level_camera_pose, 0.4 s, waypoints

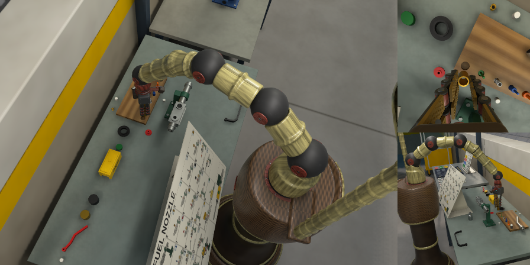R -122 1452 852, -1 100 0, -17 0 99, 20. Base. Camera 1556, 8 89 45, 100 -9 0
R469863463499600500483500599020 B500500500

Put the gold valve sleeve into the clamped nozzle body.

R494831460500600500512500599017
